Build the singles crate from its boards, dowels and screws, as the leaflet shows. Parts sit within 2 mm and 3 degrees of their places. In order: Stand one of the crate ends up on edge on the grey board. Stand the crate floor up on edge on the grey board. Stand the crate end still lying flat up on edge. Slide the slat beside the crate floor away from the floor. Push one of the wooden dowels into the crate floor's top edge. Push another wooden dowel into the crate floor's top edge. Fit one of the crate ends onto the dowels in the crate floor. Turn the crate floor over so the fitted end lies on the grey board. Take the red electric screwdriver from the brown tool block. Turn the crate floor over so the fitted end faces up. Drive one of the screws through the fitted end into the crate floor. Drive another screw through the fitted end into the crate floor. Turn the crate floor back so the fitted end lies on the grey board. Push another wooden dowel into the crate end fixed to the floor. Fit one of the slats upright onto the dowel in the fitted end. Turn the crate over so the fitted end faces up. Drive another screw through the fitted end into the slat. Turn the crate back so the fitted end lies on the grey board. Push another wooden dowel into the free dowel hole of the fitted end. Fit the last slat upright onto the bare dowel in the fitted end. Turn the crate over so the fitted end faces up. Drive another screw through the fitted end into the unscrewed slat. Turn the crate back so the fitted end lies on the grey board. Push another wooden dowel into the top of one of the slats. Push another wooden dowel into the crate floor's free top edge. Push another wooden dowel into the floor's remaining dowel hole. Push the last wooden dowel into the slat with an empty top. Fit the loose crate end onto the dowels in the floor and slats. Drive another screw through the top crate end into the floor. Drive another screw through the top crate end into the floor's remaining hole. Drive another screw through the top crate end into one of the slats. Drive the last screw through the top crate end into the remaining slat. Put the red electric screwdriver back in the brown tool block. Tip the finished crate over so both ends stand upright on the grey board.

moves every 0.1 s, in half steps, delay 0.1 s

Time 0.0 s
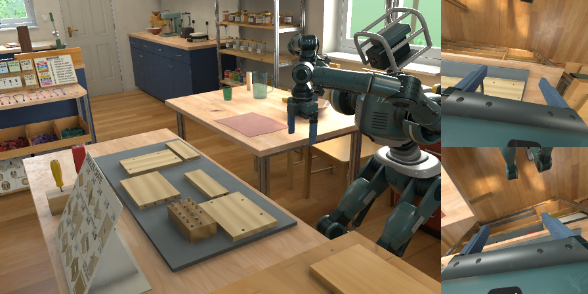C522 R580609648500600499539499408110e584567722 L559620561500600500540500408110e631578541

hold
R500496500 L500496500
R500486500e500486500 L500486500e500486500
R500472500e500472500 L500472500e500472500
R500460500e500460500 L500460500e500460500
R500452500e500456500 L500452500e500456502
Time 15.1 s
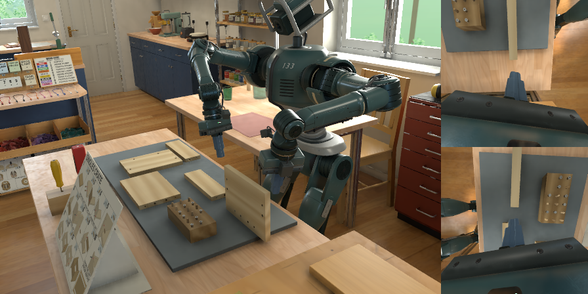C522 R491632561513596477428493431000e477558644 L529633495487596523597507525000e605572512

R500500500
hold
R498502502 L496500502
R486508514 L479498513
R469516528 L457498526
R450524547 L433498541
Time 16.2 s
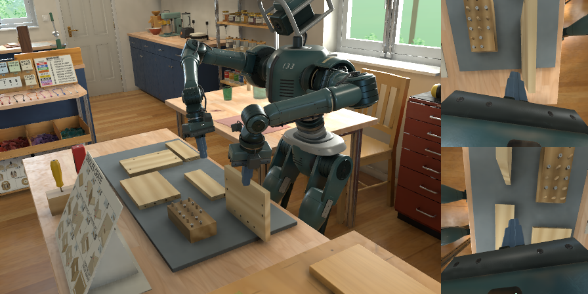C522 R474640577513596477428493431000e467560659 L507633510488596524597506524000e587569512

R430534566 L424532570
R430534566 L426536570
R430534566 L429540572
R430534566 L429542574
R430536566 L433546573
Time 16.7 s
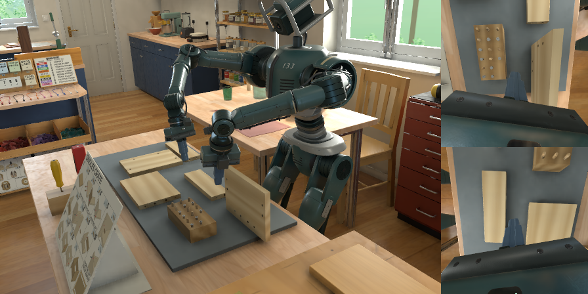C522 R455649594513596477428493431000e461567675 L487642529488596524597506524000e567570517

R428534566 L435546571e424518536
R428534566e495522539 L435548571
R428534566 L435548573
R430534566 L435548573
R430534566 L435546571498500500500
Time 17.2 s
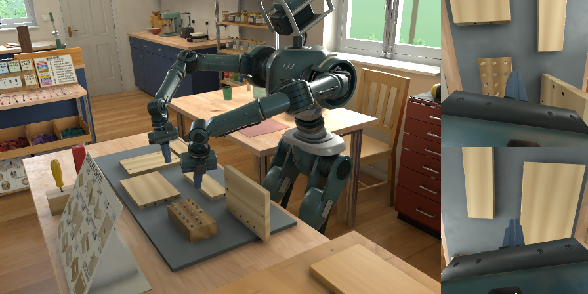C522 R436658612513596477428493431000e459574686 L469654549488596525597506524000e546576527

R430534564 L433546571
R433532561 L436544569498500502500
R446528551 L447536557
R460520537 L459526542
R478510519 L479514523
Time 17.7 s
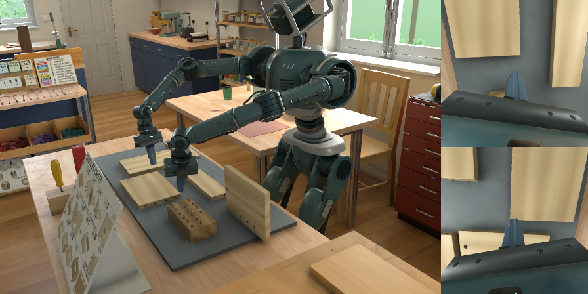C522 R419666629513596477428493431000e459583692 L453666567488596524597506524000e530587544

L493504507
hold
hold
hold
hold
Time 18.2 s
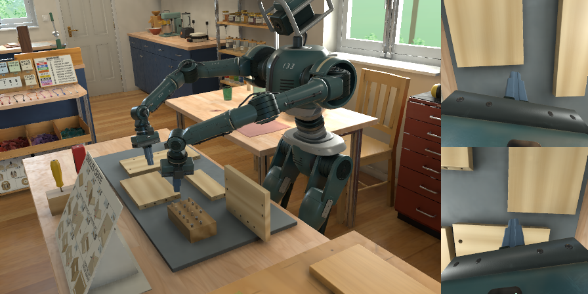C522 R416668631513596477428493431000e459585692 L450668570487596524597507524000e527589548

R498512496 L498514500
R495526493 L496528502
R495536493 L497536504
R497536494 L499536504
R499528494 L499530504
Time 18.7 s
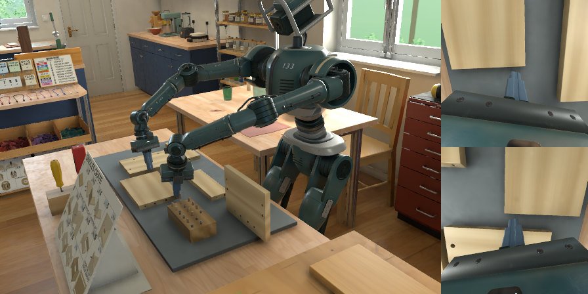C522 R416673630513596477428493431000e459588689 L450673570487596524597507524000e527592550

R501522494 L497524504
R503512494 L495512505
R503506494 L497506508
R501500496
R502500498
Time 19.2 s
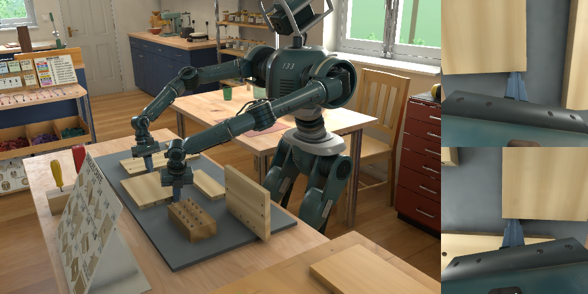C522 R416677628513596477428493431000e459592686 L449678572487596524597507524000e526596553

hold
hold
R502500498 L498500502
R505500493 L495500507
R506500487 L491500511
R510500483 L490500517
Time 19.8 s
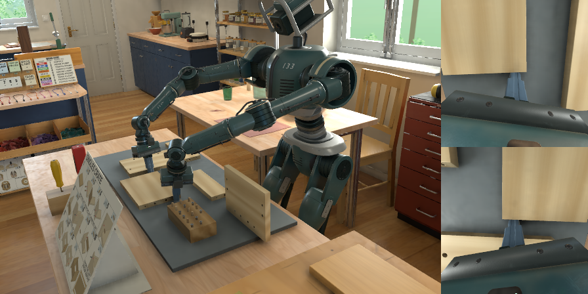C522 R416677628512597477427493432000e459592686 L449678572487596523597507524000e525597554

R512500480 L491500521
R513500478 L489500526502500502500
R515496474 L488496530
R517488474 L490486532
R516476472 L490474532
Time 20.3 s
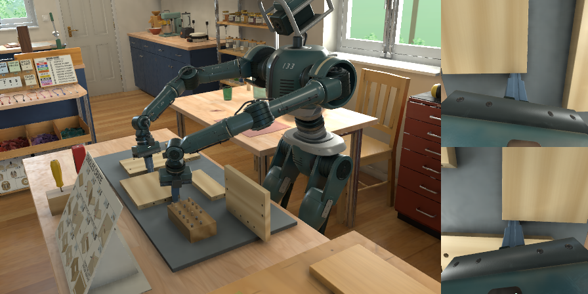C522 R416677628511597479427494432000e459591685 L448678572488597520596506526000e524597556

R518462471494498497500 L488460534
R516446470 L488444534
R514428468 L488426534
R512418466 L486418532
R512418466 L484418532
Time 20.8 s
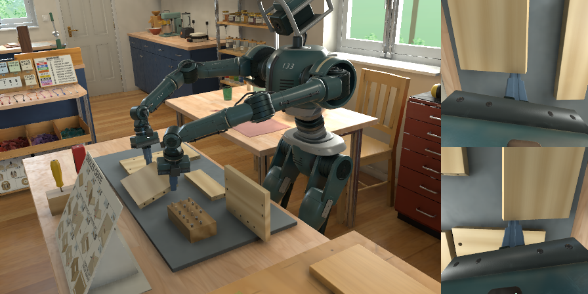C522 R416665628511597480427494432000e459584688 L447665571489597519596506526000e525589553

R512426466 L484426532
R509434464 L484434530
R509444462 L482444529
R507454463 L480454529
R508466465 L480466531
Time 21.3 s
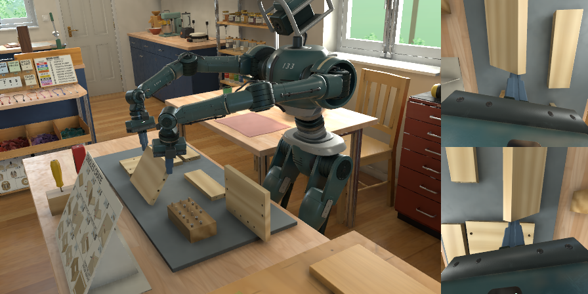C522 R414649626511597480426494433000e459576689 L445649570489597519596506526000e525580552

R508476465 L480476529
R509476464 L484476530
R516468468 L488470534
R527462474 L501462538
R544462478 L516464544
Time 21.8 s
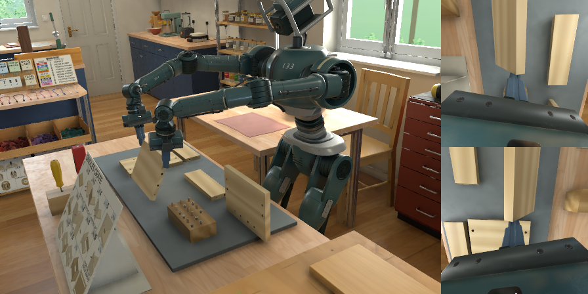C522 R412642626511597480426495433000e459574687 L444643569489598519596506526000e524578554

R560470484 L532472548
R575480486 L547484552
R582490491 L558492555
R586492493 L560494555
R586492493 L560494555
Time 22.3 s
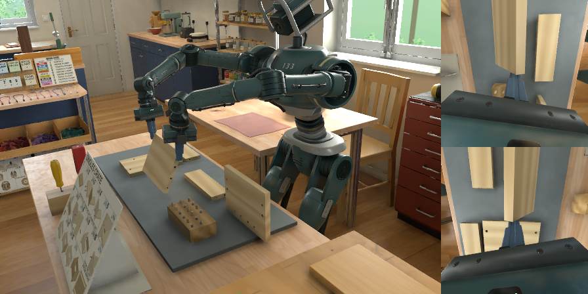C522 R425638629510598480426494433000e461569699 L457639573489598519596506526000e532570542

R586492493 L559494553
R586494495 L559492553
R584492495 L557492551
R584494495 L557494551
R582494497 L557494549
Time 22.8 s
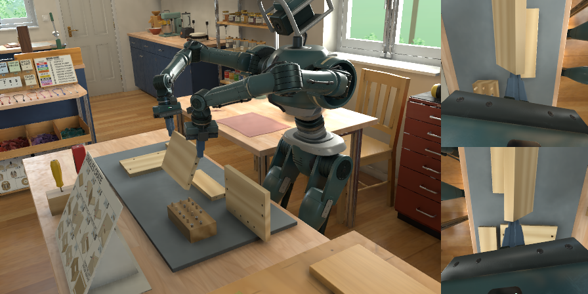C522 R443638635510598481426494433000e464567712 L475639578489598519596506526000e542564533

R583494499 L559492549
R583492499 L559492549
R583494499 L559494547
R583494499 L556494545
R576500498 L552498544
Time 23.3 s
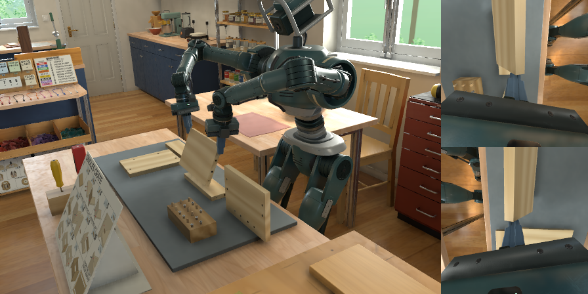C522 R461638640510598481426495432000e468567721 L493639584489598519596505526000e551559527

R566510497 L543508539
R551520491 L527518535
R533528488 L508524527
R520524483 L495520525
hold
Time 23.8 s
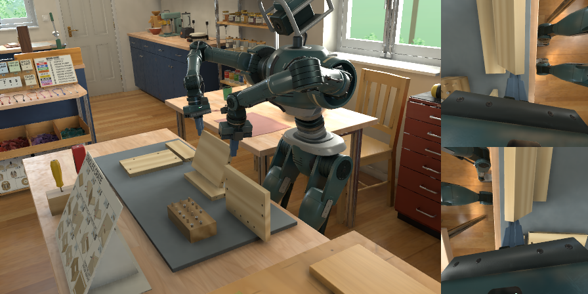C522 R471643643511598481427495432000e470569726 L503644587489597520596505526000e555559525

L489504522
hold
hold
R511510478 L486510520
R514514480 L488514520
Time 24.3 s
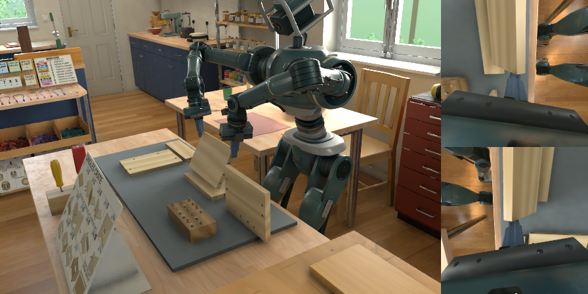C522 R471644643511598481427495432000e470570726 L503645587490597520597505526000e555560525

R514516480 L489516522
R512516480 L486518520
R503508477 L480510517
R498500472 L474500514
R494496469 L471496512
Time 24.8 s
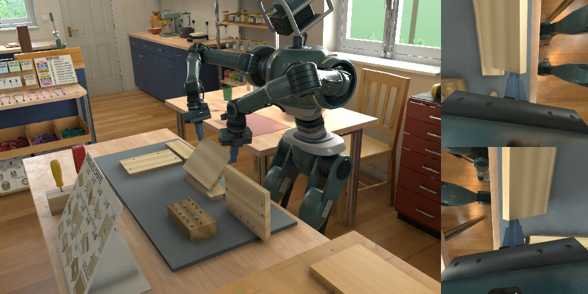C522 R470648643511597481427495432000e469571725 L502649586489597520597505526000e553563525

R494496471 L471496512
R501496474 L476496515
hold
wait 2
R514498480 L489498522
R509502479 L486500520
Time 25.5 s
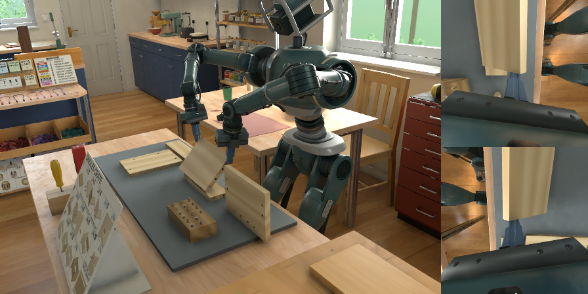C522 R467648641511597481427495432000e468571722 L499649585490597520597505526000e552564525

R492500469e491498481 L469500510
R474498459e486498472 L452498500
R481496462e489500475 L458496503
Re495504491
hold
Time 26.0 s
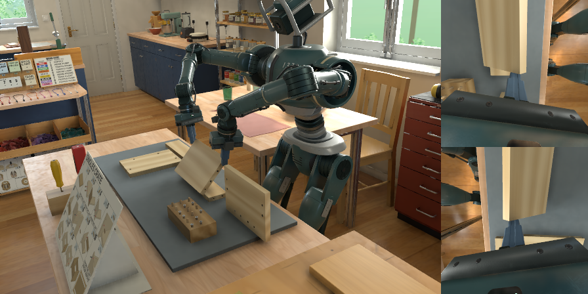C522 R461649638512597481427495432000e466571719 L494650582489597520597505525000e551565525

hold
hold
R512490482 L491488521
R512480482 L491478521
R512468482 L491466521
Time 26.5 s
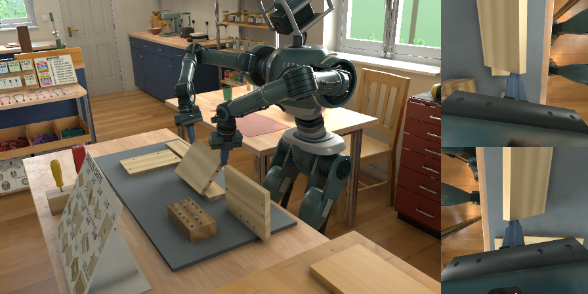C522 R462649638511597480427495432000e466571719 L494649582489597520597506525000e551565525

R512460482 L491460521
R512456482 L491454521
R512456482 L491452523
R516460484e506482503 L493456525
R520466485e507486505 L499466526e506484503
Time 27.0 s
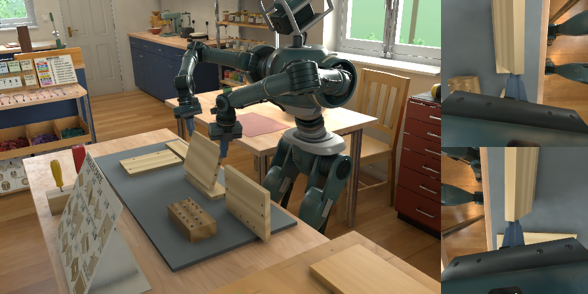C522 R462640638511597480427495432000e467568721 L494641582489597520597505526000e553561525

R529478488 L508478531
R535488493 L513486537
R544496498 L519494540
R549496502 L524494541
R551496501 L528494543
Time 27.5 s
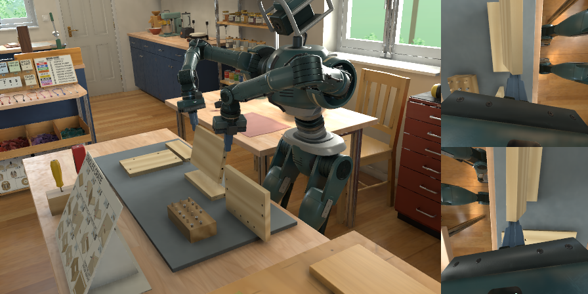C522 R466636641511597480427495432000e469566724 L499637585490598519597505526000e556557525

R551496501 L526494543
R546500500 L522498542
R542504499 L517500538
R533508494 L509504535
R527508488 L502506530
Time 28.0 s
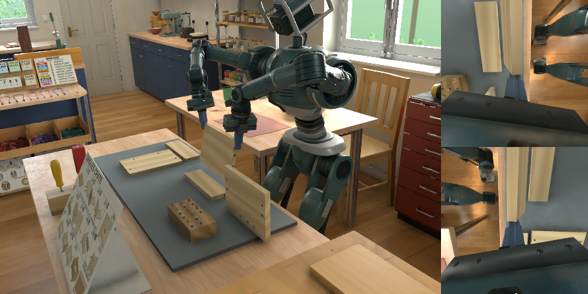C522 R475637646511598481427495432000e472568730 L508638590490598519597505526000e558556525

R520504483
R516500482 L491498523
R514498482
hold
R514500482 L487496522
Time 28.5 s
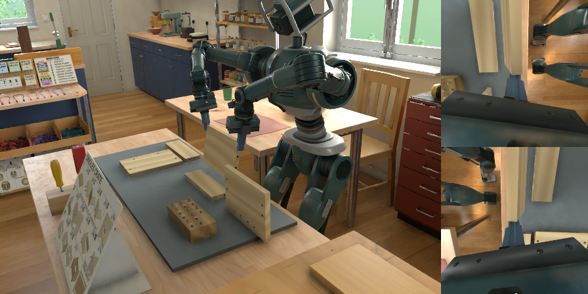C522 R477638647511598481427495432000e473569731 L510639591490598519597505526000e557556525

R514510482 L487506522
R514520482 L487518522
R514526480e493504491 L487522522e486512504
R514526480e493502491 L487522522
R512520480 L489516522
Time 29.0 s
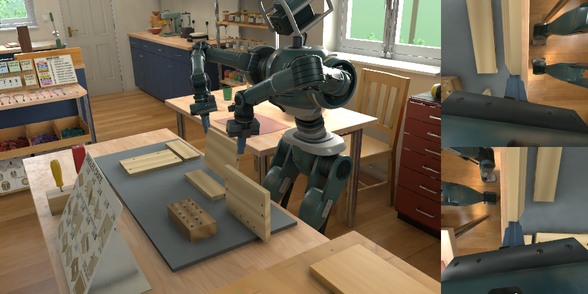C522 R477643647511598481427495432000e472570730 L510643590490598519597505526000e556558525

R512514480 L487512522
R507506477 L482504518
R501504474 L476502515
R494504471 L469502512
R490504469 L465502509
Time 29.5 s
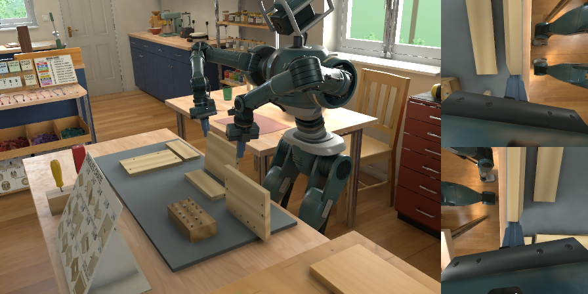C522 R476645646511597480427494432000e471570728 L509646590489597520597506526000e555559525

R490504469 L465502511
R494504471 L469500512
R503504475 L478500517
L484498520
hold
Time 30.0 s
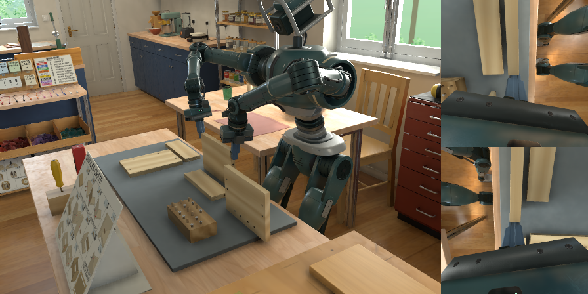C522 R471646643511597480427495432000e469570726 L504647587489597520597505525000e554561525

hold
R509500489 L492498515
R503500496 L495498509
R500500502 L502498500
R495498511 L507494491
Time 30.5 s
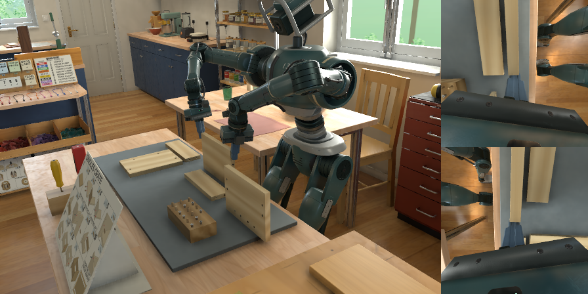C522 R471646643512597479427494432000e470571726 L504647587488597522597506525000e555561524

R492492517 L510490485
R488482518 L512482482
R488464516 L510464483
R490448515 L508450485
R494446513 L507446489e528472496
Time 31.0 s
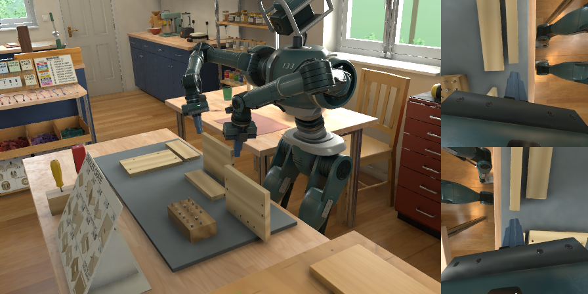C522 R469640647513596477427493432000e473571732 L506641583487596523597507525000e562560521

R495454509 L507454491
R497472504 L503472496
hold
hold
hold
L500500500 B500500499
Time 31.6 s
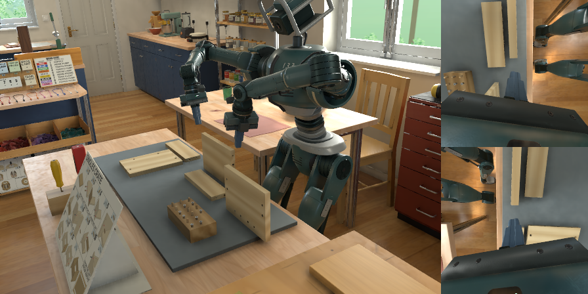C522 R468632649513596477427493432000e476570735 L507633582487596523597507525000e566556520

B500500493
B500500480
B500501465
B500501452
B500501442
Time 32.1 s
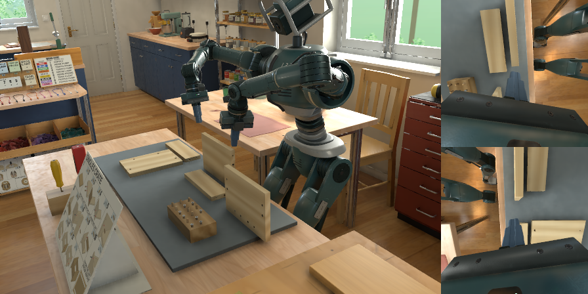C522 R469632657511596476423493437000e481570740 L503633587489596524598507518000e560556521

B501500433
B501500427
B501501425
B501501426
B501501429
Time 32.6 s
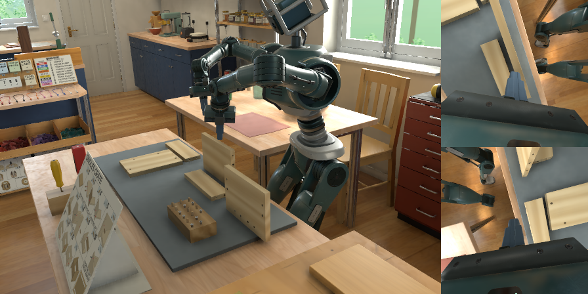C522 R475632683505596474409493459000e507570760 L490633607496596526599507492000e530556528

B501500436
B501500445
B500500457
B500500470
B500500484
